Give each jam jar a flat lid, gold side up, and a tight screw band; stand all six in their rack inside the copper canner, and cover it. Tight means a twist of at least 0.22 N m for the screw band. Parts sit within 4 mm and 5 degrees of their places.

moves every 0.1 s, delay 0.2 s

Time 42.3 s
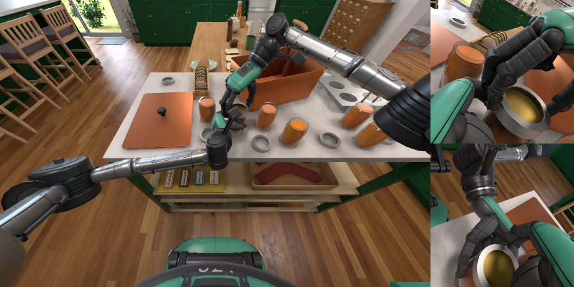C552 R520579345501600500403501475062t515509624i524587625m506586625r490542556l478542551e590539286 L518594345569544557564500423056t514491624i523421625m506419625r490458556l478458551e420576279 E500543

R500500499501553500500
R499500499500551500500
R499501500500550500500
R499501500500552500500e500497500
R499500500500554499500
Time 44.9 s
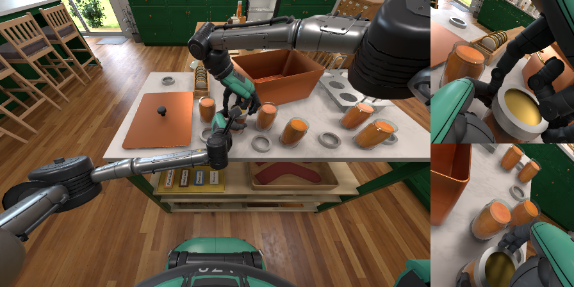C552 R520580345500600500599500485067t513505624i523587626m505587625r490542556l478542551e556517294 L519594345569544557564500423056t514491624i523421625m506419625r490458556l478458551e420576279 E500543

R500500499500485500500t502493500i500506500m501505500r500500503l501498502
R500500499500463500500t501495500i500503500r500499504l500499503e522485495
R500499499500449500500r500500505l501498506
R500500498499445500500m500501500r500499504l500499504e537482489
R500499499500445500500r500500503l500500503
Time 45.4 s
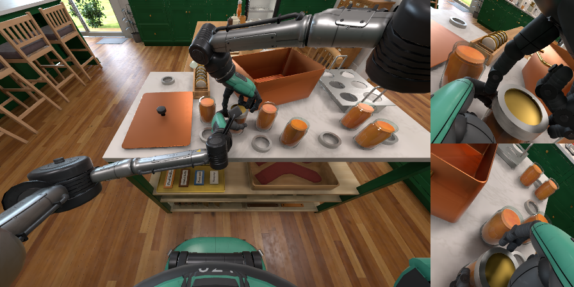C552 R520579345500600500593500537078t515500624i523593626m506593625r490542561l479540556e563512292 L519593345569544557564500423056t514491624i523421625m506419625r490458556l478458551e420576279 E500543

R500499499500446500500t500501500i501500500r500500502l500500502
R500501499500446501500r500500502e545498483
R500500500500445501500
R500500499500445501500r500499501l501500501e544506479
R500499499500446501500r500499501
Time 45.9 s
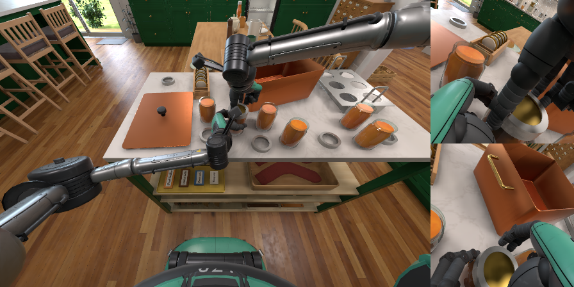C552 R519580345501600500530500596077t515500624i524593626m506593625r490541564l478539558e586509284 L519593345569544557564500423056t514491624i523421625m506419625r490458556l478458551e420576279 E500543

R501499500500449501500r500499501e533510481
R501500500500453501500r500499501
R500499501500456501500r500500501
R500500501500457501500
R500499502500458502500
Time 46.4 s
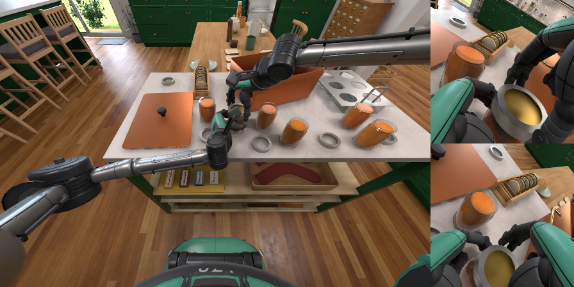C552 R519580345502600501444500583077t515501624i524593626m506593625r490540566l479539559e600515276 L519594345569544557564500423056t514491624i523421625m506419625r490458556l478458551e420577279 E500543

R500500501500456501500e500537508
R501500501499453501500
R501501500499450501500
R499501500499448501500
R499500500500446500500
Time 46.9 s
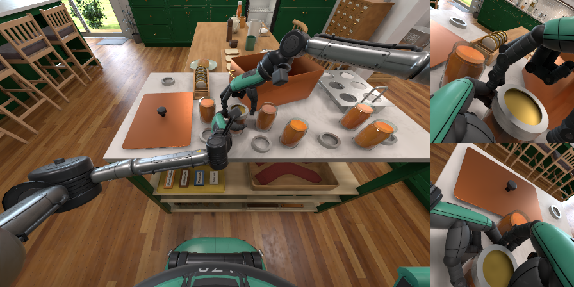C552 R520580346501600502401500516077t515501624i524593626m506593625r490540566l479540559e598530281 L518594345569544557564500423056t514491624i523421625m506419625r490458556l478458551e420577279 E500543

R499500500500445500500
R499500500499445500500t500505500i500497500m500495500e443500525
R499500500499445499500
R500498500500455499500t500505500i500497500m500495500
R500499499499475499500t500505500i500497500m500495500
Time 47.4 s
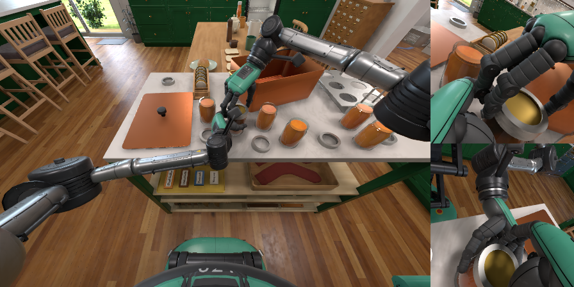C552 R519580345498600502438500421070t515505624i524590626m506589625r490540566l479540559e574534293 L519594345569544557564500423056t514491624i523422625m506419625r490458556l478458551e420577279 E500543

Rt500505500i500497500m500495500
Rt499500500i500497500m501500500
Rt500499500i500497500
Rt501511500i499497500m500494499r500500499
Rt501523498i499491500m500488498r500500497l500500497
R500500500501510499500t502529496i499487499m500485497
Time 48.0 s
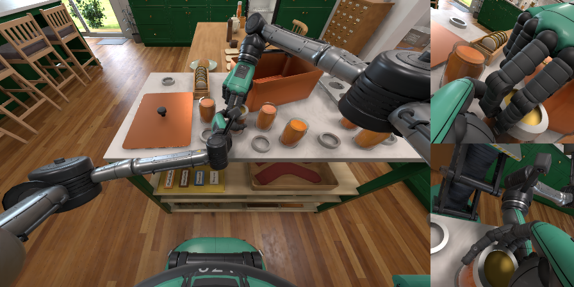C552 R520580345499600501449500414064t515508624i524588626m506587625r490540566l479540559e566533295 L519594345569544557564500423056t514491624i523422625m506419625r490458556l478458551e420577279 E500543

R500500500501530499500t502526497m500486498r500500497e536500492
R500500500500547500500m500486498r500500497l501500498
R501500500500554501500t501524497l501501498e559500479
R500500499500556501500i499489500r500500497l501501498
R500500499500556501500t501524497m499487498r500500497l500500498
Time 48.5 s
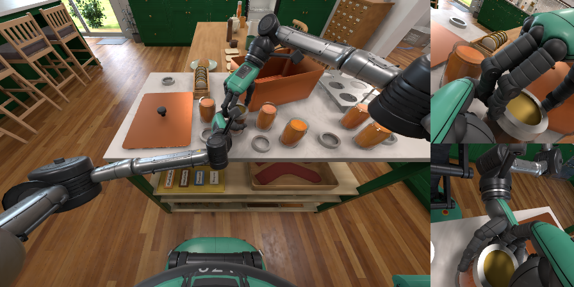C552 R519580346501600501411501454063t515509625i524587625m507586625r490540561l479540555e583533290 L518594345569544557564500423056t514491624i523421625m506419625r490458556l478458551e420576279 E500543

R500500500501554501500t501523497l500500498e540489474
R500500500501551501500r500501497l500500498
R499500499500548501500e520479482
R499500500500546501500m500488499l500501499
R499500500500545500500
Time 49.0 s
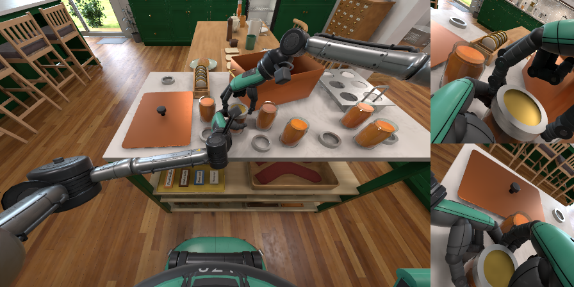C552 R520580345501600501415500552063t515508624i524586626m506586625r490541557l479540552e602527278 L518593345569544557564500423056t514491624i523421625m506419625r490458556l478458551e420576279 E500543

R499501499500545500500r499501499l500501499
R499501500500547500500
R499501500500549499500
R500501501500552499500
R500501501500554499500
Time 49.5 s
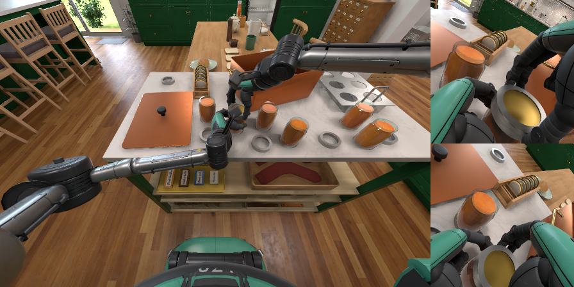C552 R519580345500600501472499596063t514508624i524586626m506586625r490542556l478542551e599519278 L518593345569544557564500423056t514491624i523421625m506419625r490458556l478458551e420576279 E500543

R500501501499556499500e459495524
R500501501499556499500
R500501501499556499500e452500521
R500501501499556499500
R500501500499556499500t504524497i499492499m500489498r500501500e449498514
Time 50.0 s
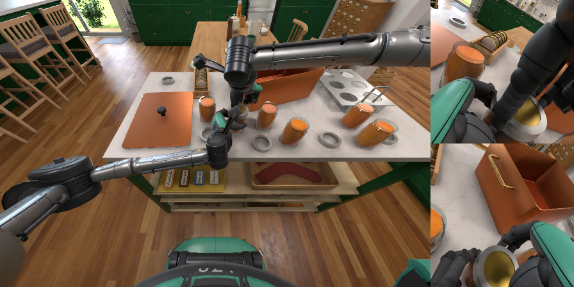C552 R519581346499600500571500570063t513508624i524585626m506585625r490542556l478542551e580518289 L519594345569544557564500423056t514491624i523421625m506419625r490458556l478458551e420577279 E500543

R500501500499555499500e451497510
R501501500499555499500e455500507
R501500500499548499500t507525497i499492500e464504504
R500500499499528500500t512524498i498493500 Lt505464493m500520495r500499500
R500499499499511500500t515524498
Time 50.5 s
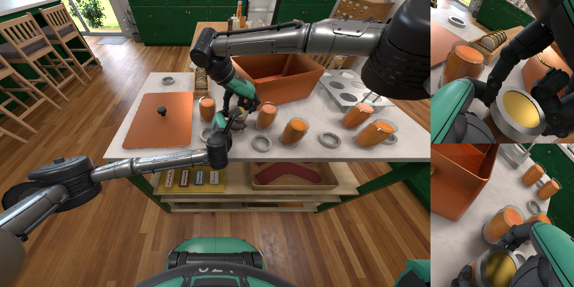C552 R519581346500600501599500489062t506508623i525584625m507586625r490542556l478542551e558518294 L519594345570544556563499422054t513489624i524423625m506419625r490458556l478458551e420576279 E500543

Rt517524498
R501500499
Rt511515500i498496500m499493499 Lt504479497i499511498m499512497
R501499499t501503500i500499500m500499500 Lt501497500i500502500m500502500
Rt499500500i500501500m500501500 L497499498t500501500i500499500m500499500
Rt499499500i500502500m500502500 Lt500501500i500498500m500499500
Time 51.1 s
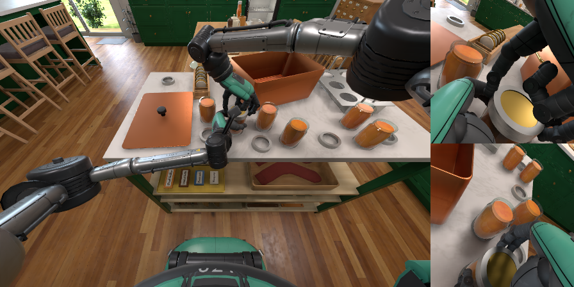C552 R519581346500600501599500487063t507507624i525584625m507586625r490542556l478542551e556518294 L519594345570544556562499422055t513490624i524422625m507419626r490457556l478458551e419576279 E500543

R500499499t501499500i500503500m500503500 Lt500501500i499498500m500498500
Rt501499500i500503500m500503500 Lt500501500i500498500m500498500
Rt504494500i500507500m500507500r500499502l500499501 Lt500505500i500492500m500493499r500502502l500501502
Rt508494501i499506500m500505500r500497503l500499503 L500500500t501510500i500486500m499489499r500503504l500501503
Rt510495501m499502500r500498506l500499503 Lt501508500m499492500r500503504l501502506
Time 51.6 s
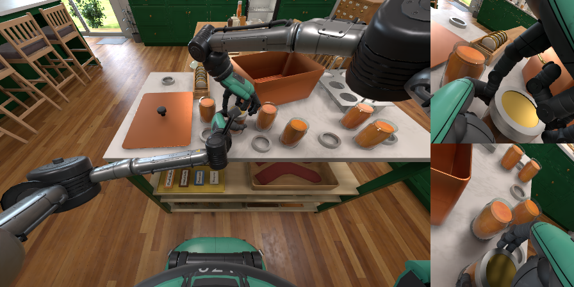C552 R520581345500600500599500485072t506503623i525589625m507591625r490542557l478541551e556518294 L518593345570544557564500423063t513494624i524417626m508414626r490457557l478458551e419576279 E500543

Rt510496501r500499504l501499505 Lt501503500i499493499r500501506l500501504
Rt509497500r500500503l500500503 Ll500500503
Rt507498500r500500502l500500503 Lt501499500m500501500l500500502
R500494500500499500500r500500502e498493499 Lr500500502
R500481502501497500500t501499500r500500502l500500502e497482496 Lr500500502
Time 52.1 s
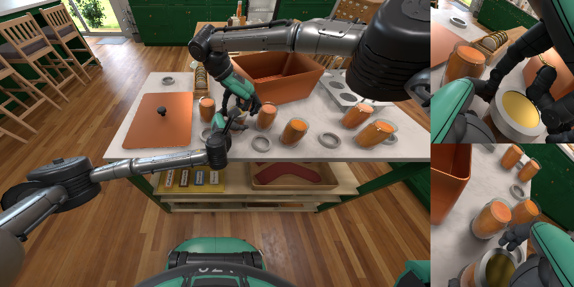C552 R520581345500600500599500485079t518499624i524593625m506593625r490540562l478540556e556518294 L518594345570544557564500423080t514500624i523404625m507406626r490460564l478460557e419576279 E500543

R500471505503492498500t498500500r500500502e498476494 Li501502501l501500501
R499469511506484497500t496501500r500500502
R499477516508477496500t496502500l501499501 L495498495
R500479520510473495500 L485489489i500501500l500501501
R500484520510472495500 L479481483e476491494
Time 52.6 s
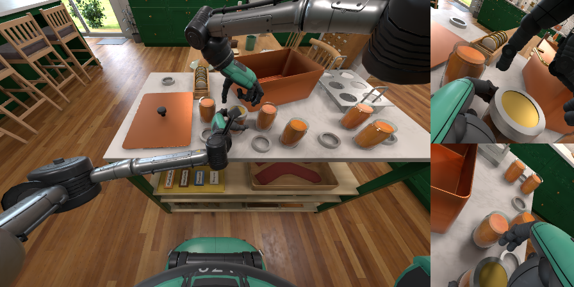C552 R519569350503600508600497506079t517499624i524593625m506593625r490540566l478540559e557508292 L518593344570544557564500423079t515500624i524406625m507407626r490460566l479460559e419576279 E500543

R500485519510472495500 L478467482e477486497
R500485519510473496500 L485456487e485484503
R501487518510474496500 L496451496e497484510
R501489516509478496500 L504453503e507485514
R501491513507483497500 L507461505e509487513
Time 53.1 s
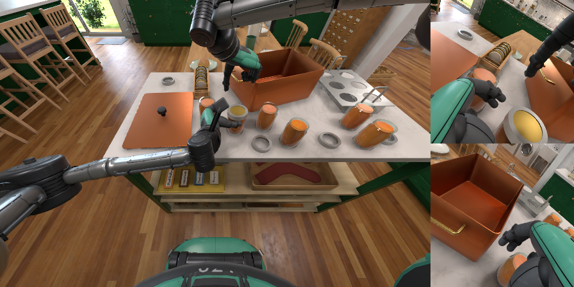C552 R520561361503596526584483551078t516500624i524593625m506593625r490540566l479539559e565501288 L510576338569544557564500423079t515500624i524406625m507407626r490460566l479461560e411570279 E500543

R500494508505488499500e513500497 L504474503e507491509
L502487501
R499500500501498500500 L500496500
hold
hold
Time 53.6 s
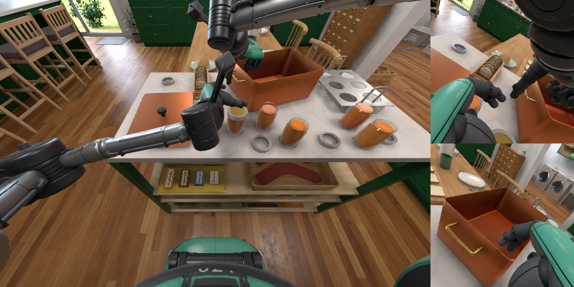C552 R520558365501594534573476564078t516500624i524593625m506593625r490540566l479539559e570501286 L511564339569544557564500423079t515500624i524406625m507407626r490460566l479461560e414566283 E500543

B501500500
B506498500
B513495500
R501501502 B521492500
B527490500
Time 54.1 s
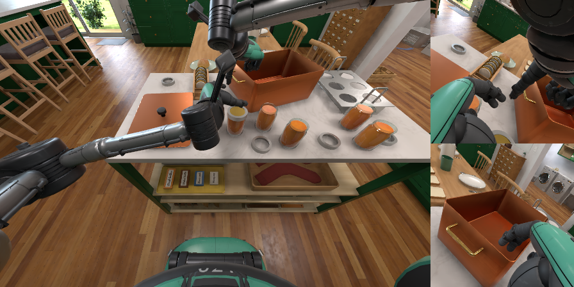C552 R520558365501594534573476564078t516500624i524593625m506593625r490540566l479539559e570501286 L511564339569543557564500423079t515500624i524406625m507407626r490460566l479461560e414567283 E500543

B531489500
B534488500
B536487500
B536486500
B534487500
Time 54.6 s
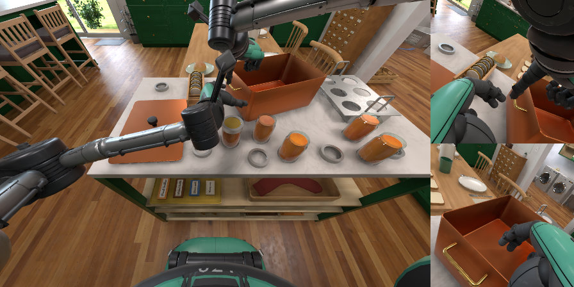C552 R520558365501594534573476564078t516500624i524593625m506593625r490540566l479539559e569501284 L511564339569544557564500423079t515500624i524406625m507407626r490460566l479461560e413566281 E500543

B530489500
B525491500
B519493500
B512496501
hold
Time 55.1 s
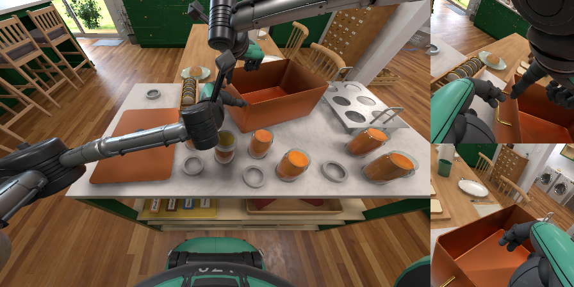C552 R520558365501594534573476564078t516500624i524593625m506593625r490540566l479539559e570500286 L511564339569544557564500423079t515500624i524406625m507407626r490460566l479461560e414566282 E500543

hold
hold
hold
hold
R488501504498494501500t499501500i500499500m500499500 L500500485
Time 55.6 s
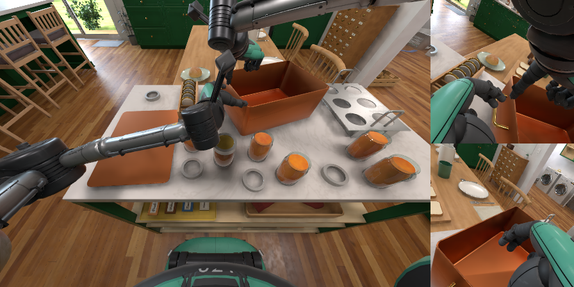C552 R520558365501594534573476564078t516500624i524593625m506593625r490540566l479539559e570501286 L511564339569544557564500423079t515500624i524406625m507407626r490460566l479461560e414566283 E500543

R475502506497487502500t499507500i500493500m500493500 L500499468
R468505507496483502500t500512500i500488500m500488500 L500500455e501506497
R467509507496481502500t500512500i500488500m500488500 L500500452e504506498
R468513508495480502500t500511500i500488500m500488500 L500500457e506506499
R468516509495480503500t500510500i500488500m500488500 L501500467
